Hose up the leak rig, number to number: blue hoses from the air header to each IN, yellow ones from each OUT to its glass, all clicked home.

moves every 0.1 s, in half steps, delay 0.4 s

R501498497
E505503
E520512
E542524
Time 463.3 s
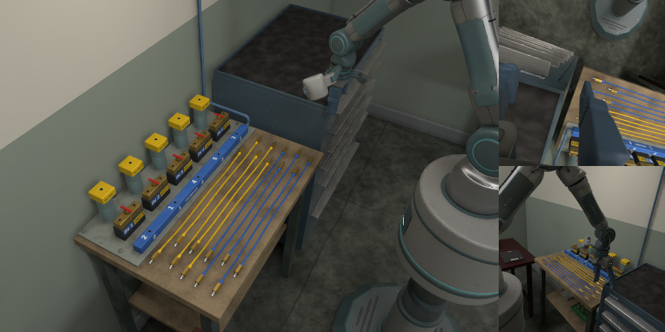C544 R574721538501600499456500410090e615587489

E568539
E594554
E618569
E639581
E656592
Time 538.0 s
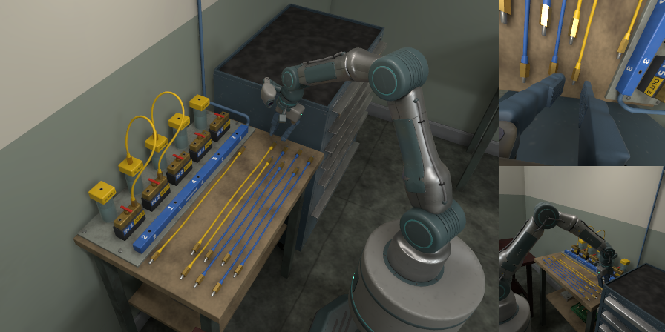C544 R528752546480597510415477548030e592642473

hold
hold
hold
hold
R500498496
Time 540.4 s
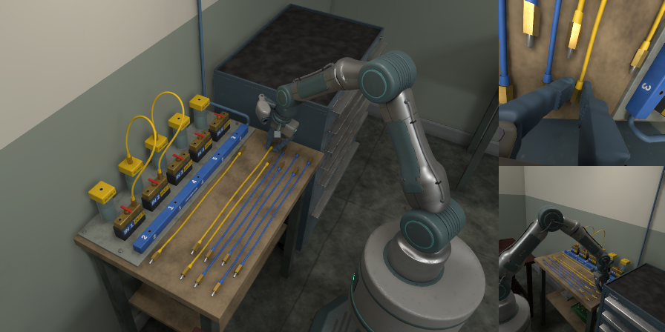C544 R525765542481597511415478548013e586646476

hold
R501494496
R501482496
R500466496
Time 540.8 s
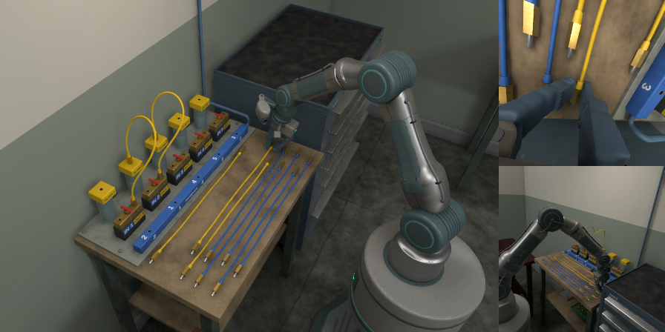C544 R525765542480597511415477548013e586646476

R498452493
R498458493
R498476495
R499494497
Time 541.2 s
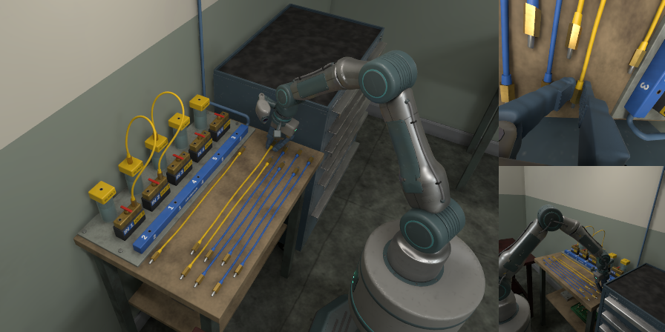C544 R525764542481597511415478548013e587645475

hold
hold
R487460499510482495500
R471426502521464491500
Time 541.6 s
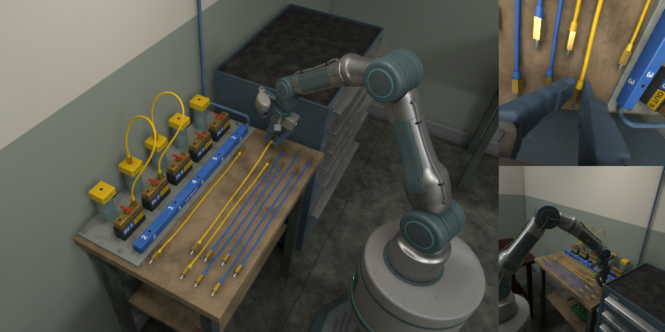C544 R524757541481597511415478548013e588643473

R465408502531450486500
R467416503536440481500
R468418506539434477500
R471422505540436473500
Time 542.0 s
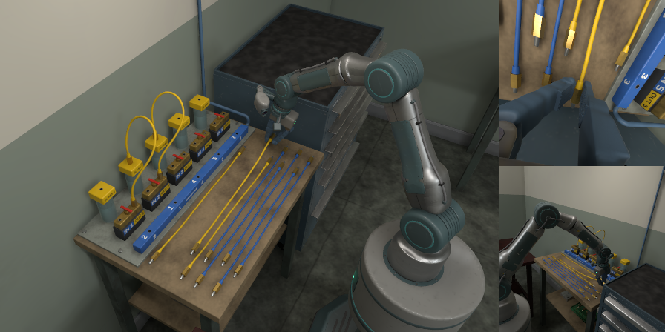C544 R522753542482597514411477539013e589642472

R473426506539438470500
R473430504537438468500
R475432505539438464500
R475432505540440463500
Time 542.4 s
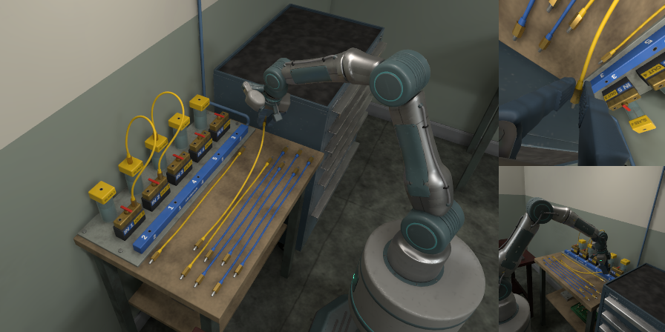C544 R516736543485594532401487493013e589638463

R475432504541444461500
R475432504540446459500
R475434504539448456500
R475434506540448455500
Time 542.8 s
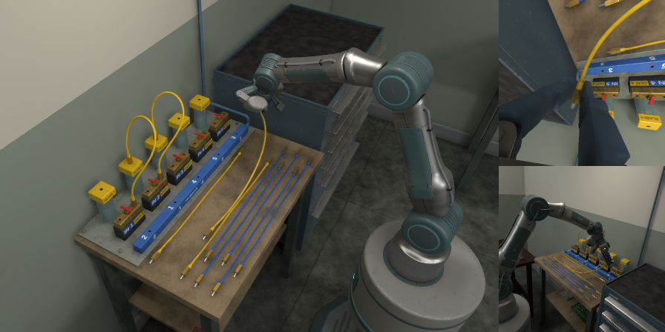C544 R510722545489585551415518450013e589636457

R475432505541450451500
R473432505543454450500
R470434505543456450500
R465438508544458449500
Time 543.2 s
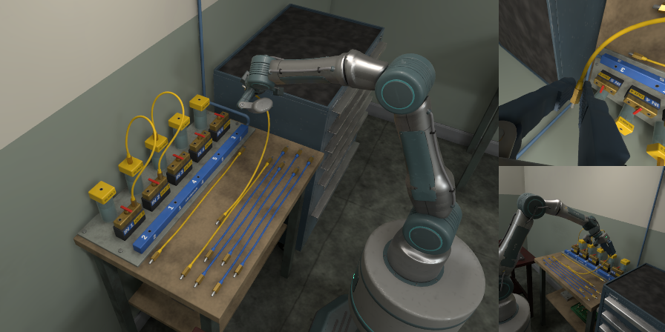C544 R504708546489572568451556433013e589635453

R459442511545462447500
R451450514544464445500
R442466519545466443500
R439482522546468441500
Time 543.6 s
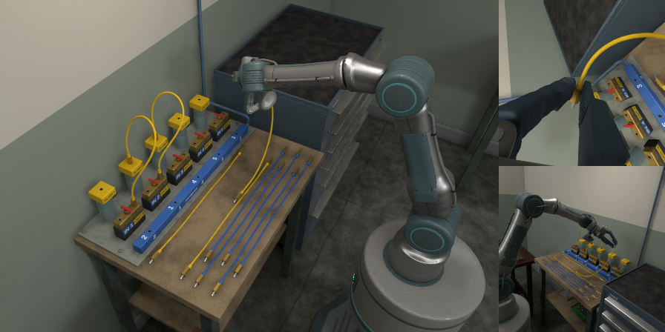C544 R498695547486554583499584445013e588634449

R436500523545472439500
R437512526543474438500
R440526530543476438500
R444536531543478436500
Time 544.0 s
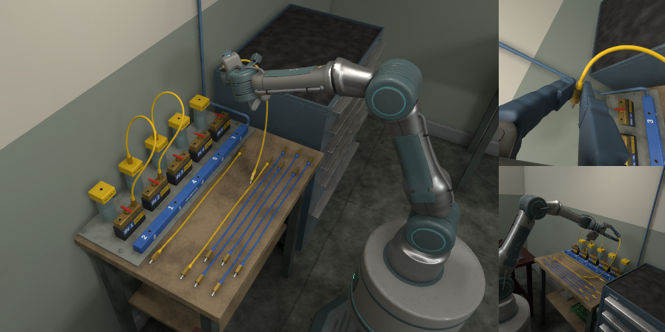C544 R487686551481533592545587479013e582637450

R452550534541480435500
R457562537539482434500
R467580541537484439500
R473590541531488448500
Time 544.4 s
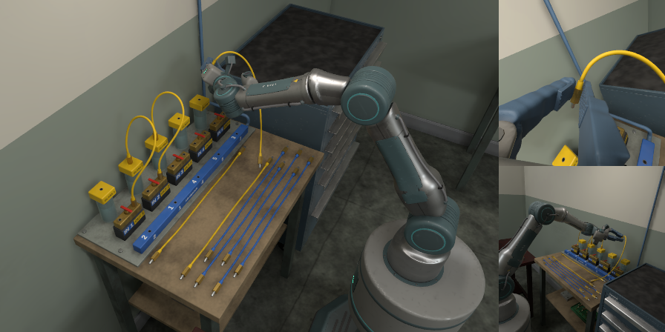C544 R474690557474515596581558513013e571645455

R482584536518492469500
R490564526
R499536515
R500516506
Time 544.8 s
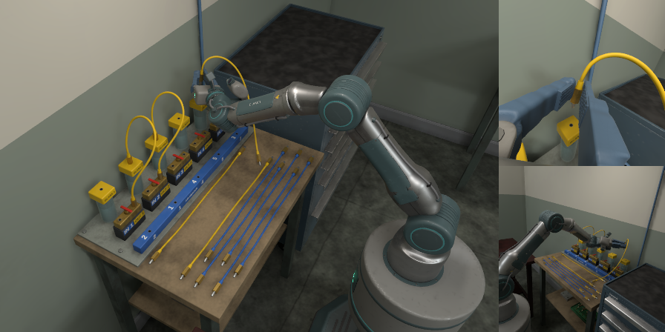C544 R465705565467503594594510533013e561656463

R500502500
hold
hold
hold
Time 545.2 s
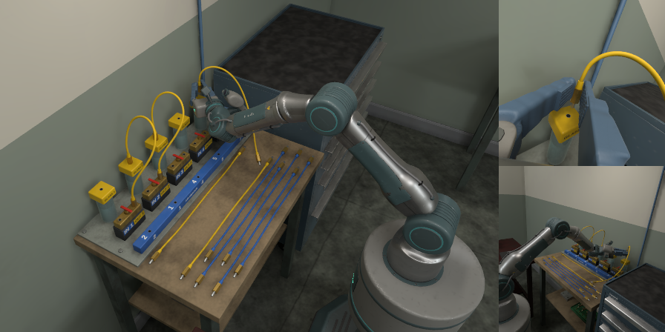C544 R462717570464501593593500536013e555665469

hold
hold
hold
R500510500501500498500
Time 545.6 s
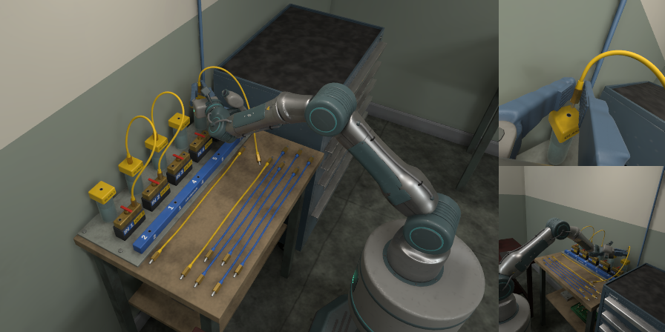C544 R462718571464501593593500536013e555666469

R497524501501500496500
R497528501
R500520500
R503516499
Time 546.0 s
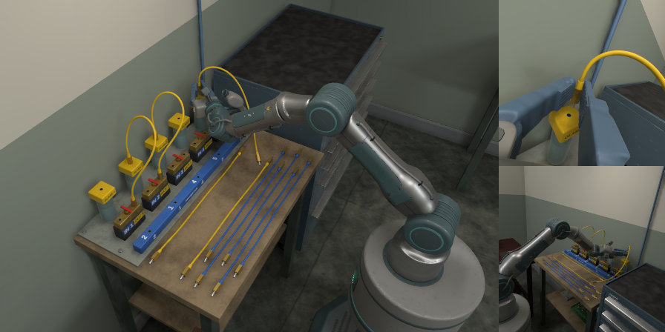C544 R462718571464501593593500536013e555666469

R503516499
R501510498498500499500
hold
hold
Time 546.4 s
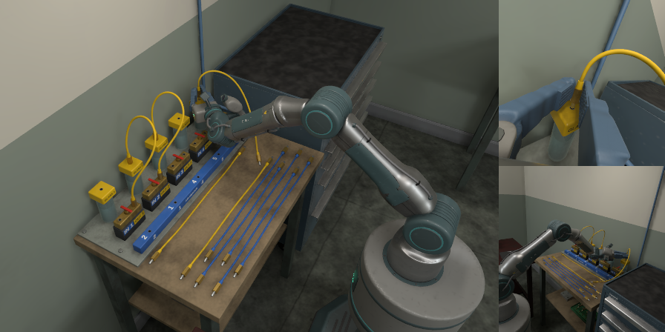C544 R462724571464501593593498536013e553669470

R501516498
R501524498497500497500
R501532498495500496500
R501534498493498495500
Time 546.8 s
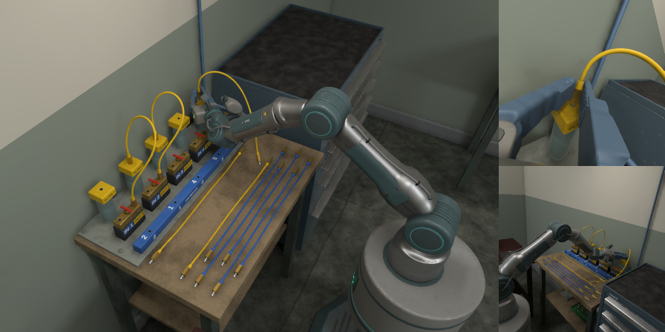C544 R462724571465501594594499535013e552670471

R501542498
R501548498493500495500
R501548498
R501540498
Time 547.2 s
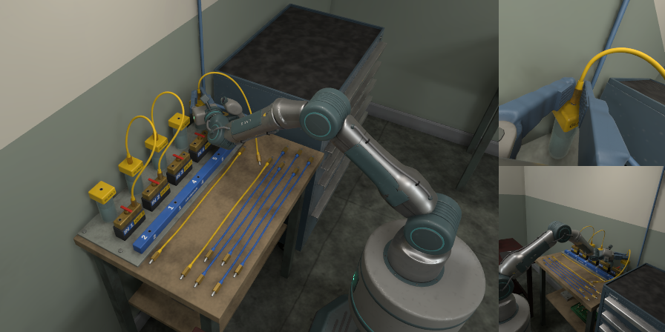C544 R462726571465501594594499535013e552671471

hold
R501538498
R501526498496498494500
R501512496500498496500
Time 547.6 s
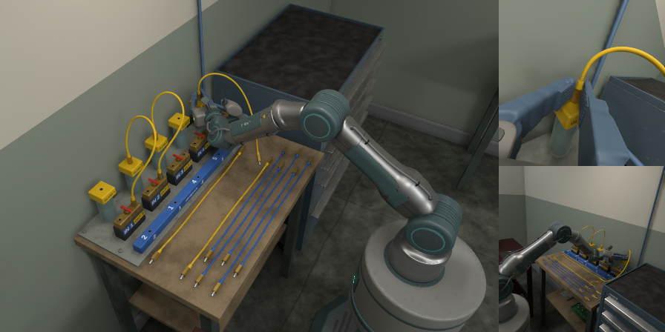C544 R462727571465501594594499535013e551672472

R501500496
R501492496501500498500
R501490496
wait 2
R501490496502500501517
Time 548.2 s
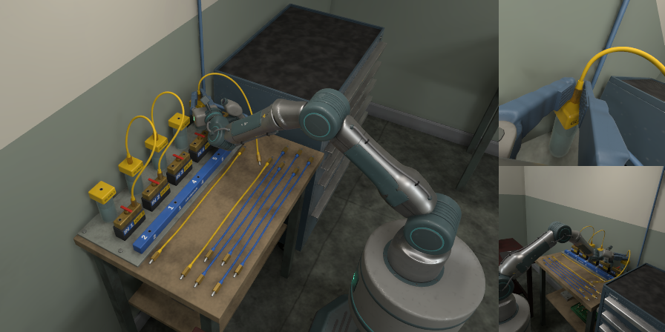C544 R462727571464501593593498536013e552672471

hold
hold
hold
R501500498
hold
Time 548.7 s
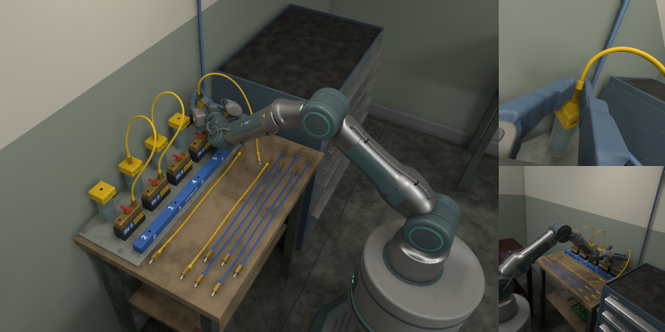C544 R461727571465501594594498535013e552671471

R508498479
R522496446
R539484410497502497500
R550470386491508490500
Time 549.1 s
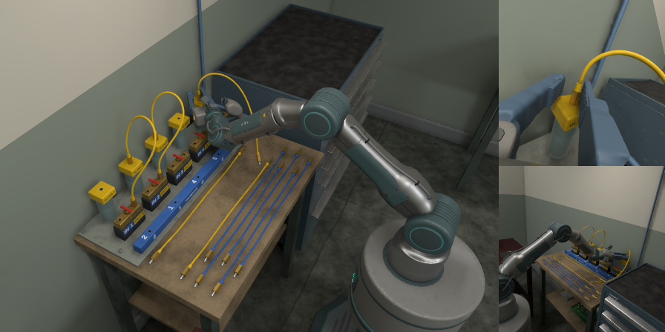C544 R462726571465500594594498535030e552671471

R564456383482518485500
R581450393471528479500
R592448407459532479500
R597452417450530479500
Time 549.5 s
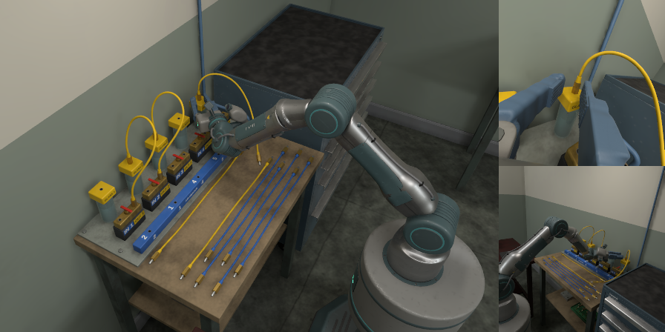C544 R467724558465502594594497535030e554664466

R599470422440526481500
R600496421432520482500
R597528420425514483500
R593556421420508485500
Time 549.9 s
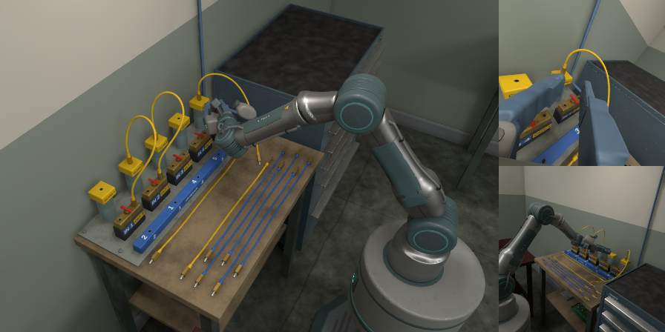C544 R483714537484527595598490519030e566647450

R587578423418506489500
R583592424417504492500
R574586431428504496500
R557566445445502498500
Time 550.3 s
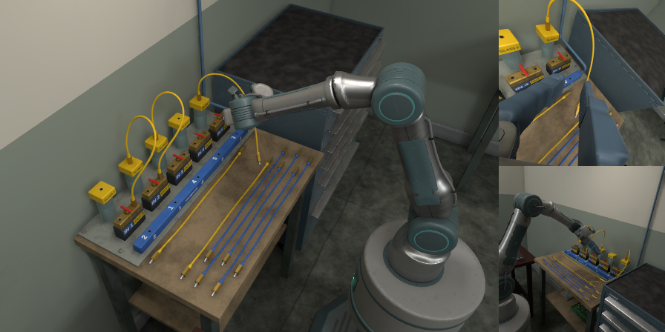C544 R503716521501568573598485513030e583635444

R537544462465502498500
R521524478482502499500
R510508491492502499500
hold
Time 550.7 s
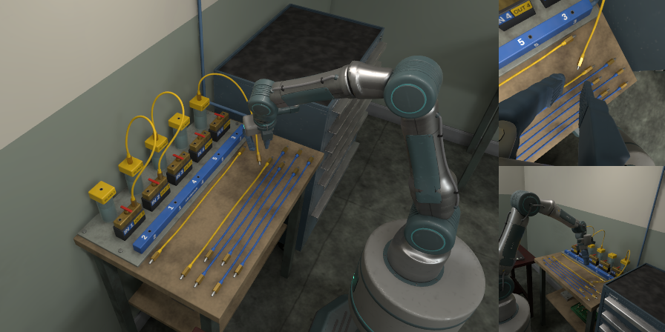C544 R519733507506595530598488518030e591633446

hold
R502498498
hold
hold
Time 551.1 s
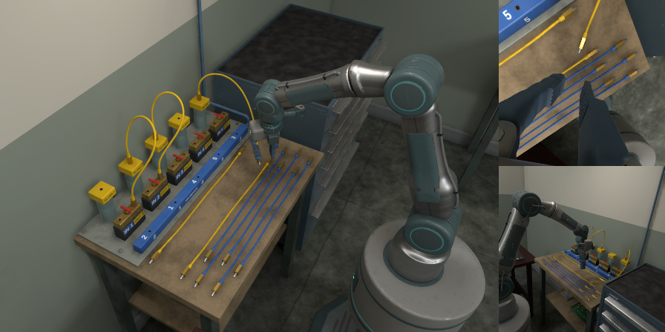C544 R522738503507598518598490519030e592633448

hold
R496518524500504502500
R493540548500506502500
R489556568500508500500
R488556569500510500500
R489546557500510500500
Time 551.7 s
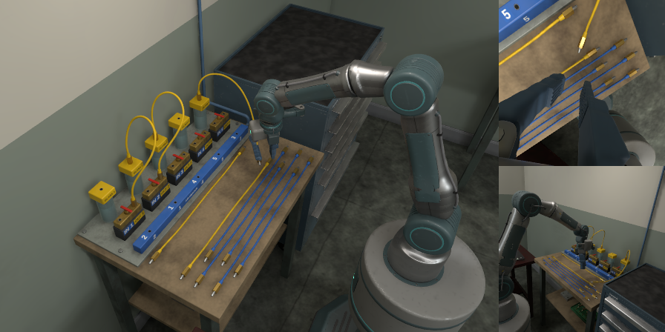C544 R522738503507598517598490519030e592633448

R493532539
R498516521502502502500
R500506508
R500500502
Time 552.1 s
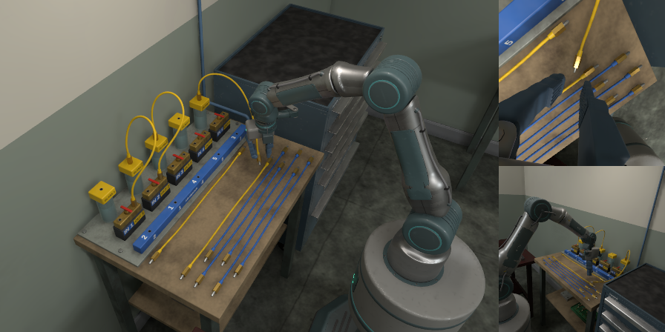C544 R520750517508598516599490512030e584639457

hold
hold
hold
hold
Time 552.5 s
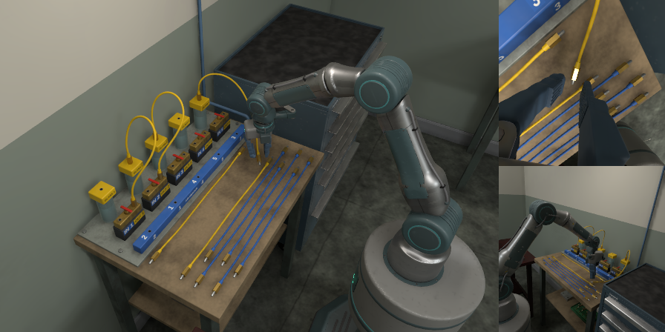C544 R519754521508598516599490511030e580642462

R496508521502500500491
R491522543
R489536555
R492538548502498500500
R496536530
R501530514
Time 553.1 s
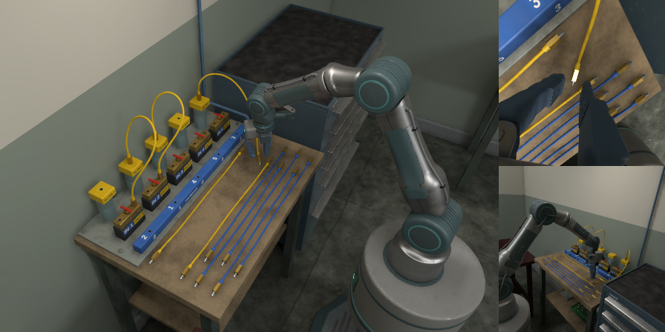C544 R518754523508598517599490511028e579643463

R502518504
hold
hold
R500498498500500500480
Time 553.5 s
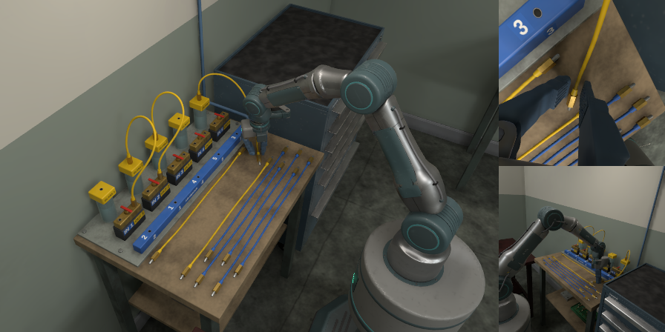C544 R517762533508598517599490511021e574649470

hold
hold
hold
hold
hold
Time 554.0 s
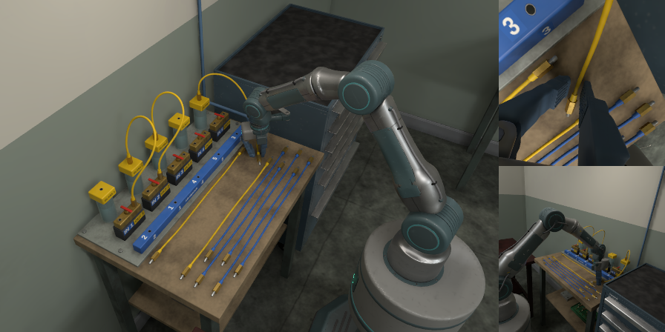C544 R517765533508598518599490511021e574650471

hold
hold
R502496498
R502484498
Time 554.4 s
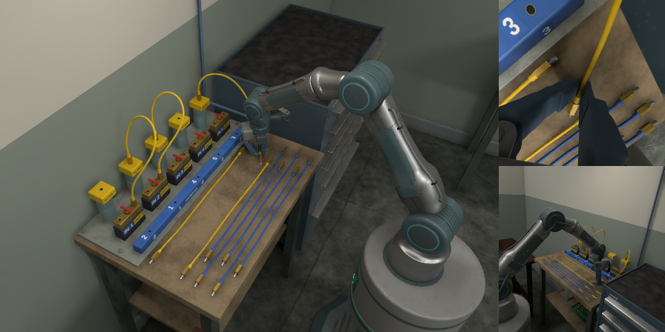C544 R517765533508598518599490511008e574650471

R502470500
R500456502
R500456504
R500468504
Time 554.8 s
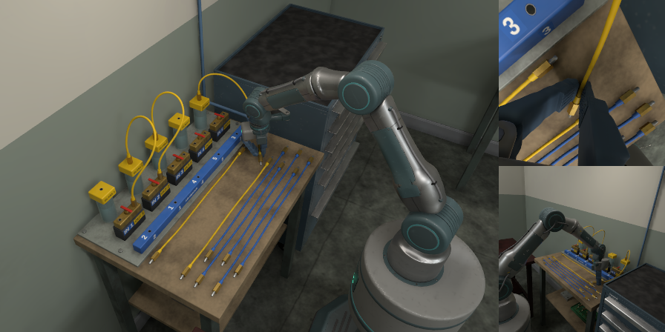C544 R517765533508598518599490511008e574650471

hold
hold
hold
hold
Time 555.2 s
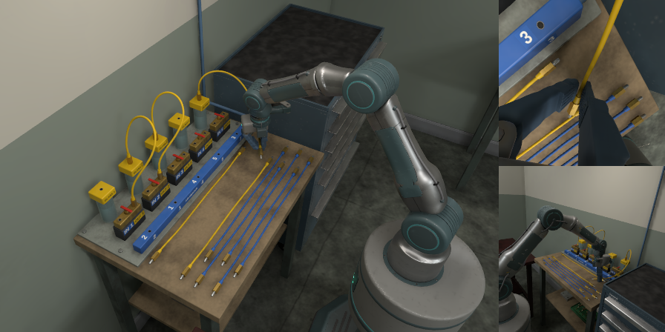C544 R517757534508598518599490511008e576648469

R484462494514498498500
R466426491530496494500
R458404487549494490500
R457408492563492491500
R457410494570488495500
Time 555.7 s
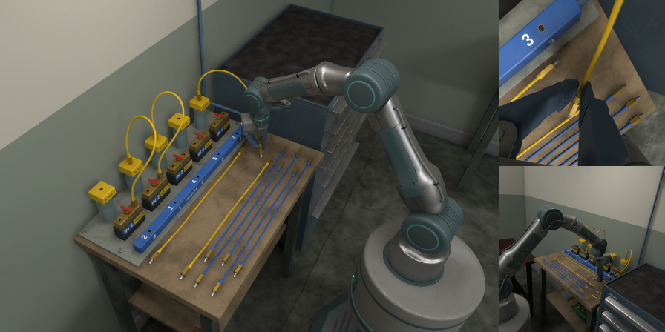C544 R516756534508598518599490511008e576648469

R455414494572486502500
R451420493570482508500
R444428490565476514500
R433444485559470518500
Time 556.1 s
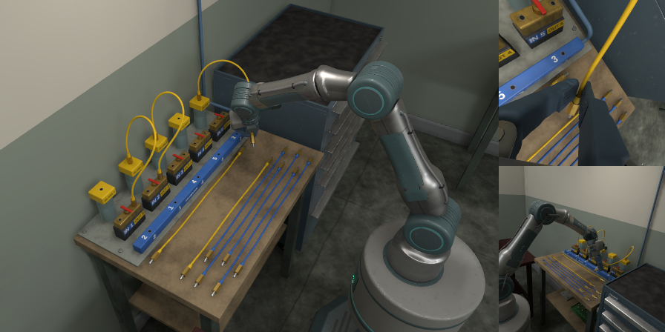C544 R508738533512584553597480510008e575643458

R423464482553464521500
R413496481543460521500
R408518491534458522500
R412528522524462521500
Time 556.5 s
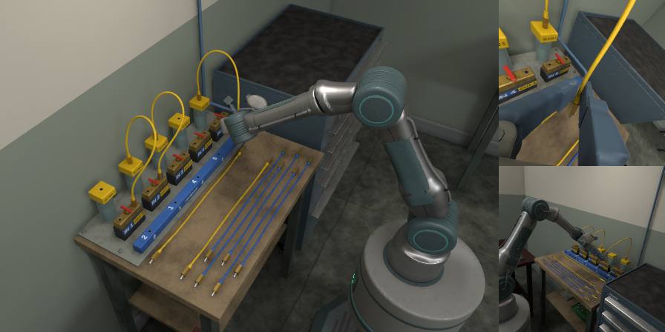C544 R497722531497550586597481515008e575640448

R421526554515472519500
R443518566508484512500
R466510557
R487500538
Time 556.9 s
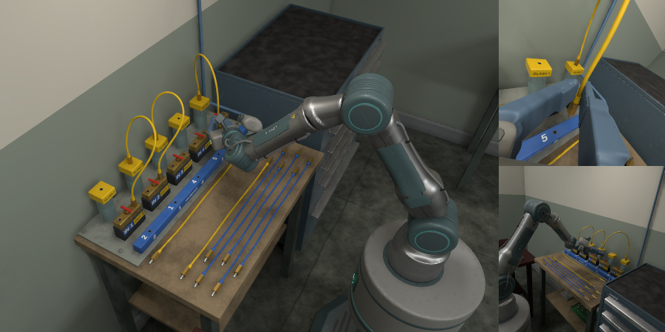C544 R478722529467521592592489536008e569644446

R499498521
hold
hold
hold
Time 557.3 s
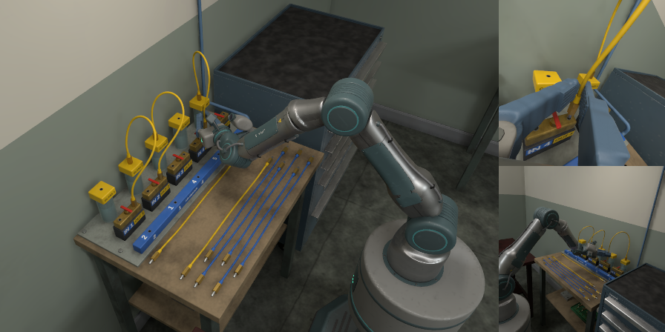C544 R467726540456514589589493545008e561653454

hold
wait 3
R502498501
hold
hold
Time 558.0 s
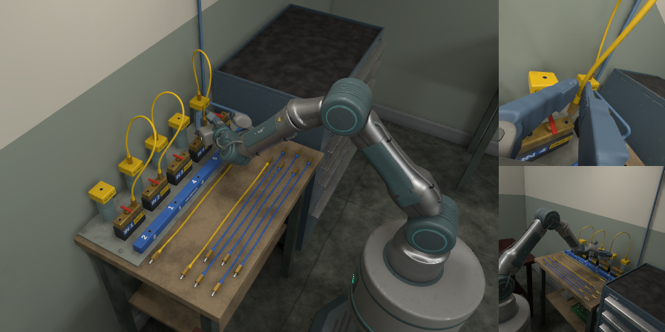C544 R467726542457514589589493545008e560654456

hold
R502510501499502502500
R499524502
R499528502501500503500
R500520500501500503500
R503516499
R503514499498500499500
R503512499
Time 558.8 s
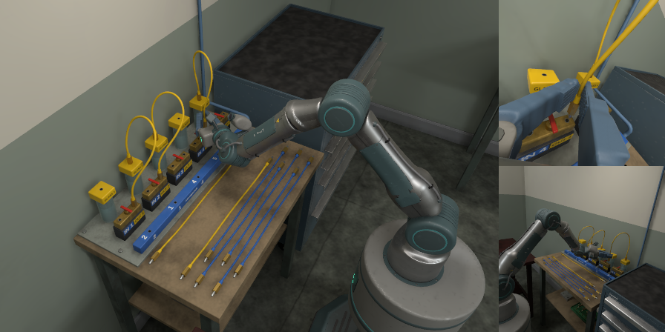C544 R466729542457514589590494544008e559655457

hold
hold
hold
R501516498
